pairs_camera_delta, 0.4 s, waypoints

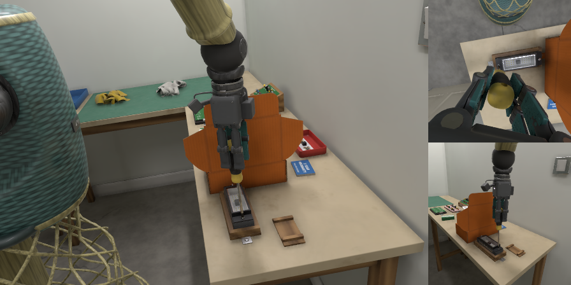R 46 30 728, 12 90 42, 32 -44 84, 31. Camera 549, -12 -90 -42

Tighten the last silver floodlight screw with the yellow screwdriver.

position x=+3 y=+1 z=+0 rotation rx=-0.6 ry=-4.1 rz=-1.9 grip=-9
